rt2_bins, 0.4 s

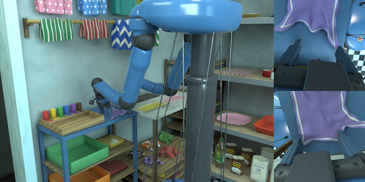R 527 -84 746, 0 25 -97, 100 0 0, 89. L 523 95 758, -3 -25 -97, -99 13 0, 87. Base. Camera -752 1151 1323, 66 -71 -24, -73 -68 -1

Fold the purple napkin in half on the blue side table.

0 128 128 128 128 128 128 14 122 120 131 127 129 77 35 128 128 128
